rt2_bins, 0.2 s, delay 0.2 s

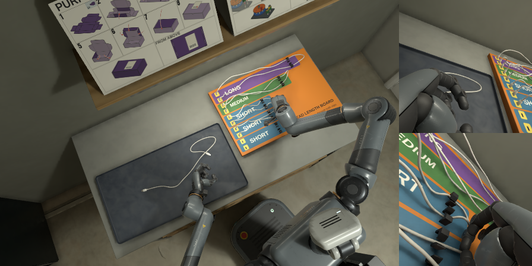R 527 -375 28, -11 -20 -97, 88 -47 0, 0, tips 18 38 108, 24 50 109, 6 45 63, -14 43 56. L 485 78 83, -12 -84 -53, -98 2 19, 10, tips 17 -28 107, 26 -64 109, 6 -44 75, -13 -40 67. Base. Camera 286 218 1508, 25 -14 -96, -63 -77 -5

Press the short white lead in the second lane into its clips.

0 128 128 128 128 128 128 255 128 128 128 128 128 128 128 128 128 128 128 128 128 128 128 128 128 128 228 128 128 128 128 128 128 128 128 128 128 128 128 128 128 128
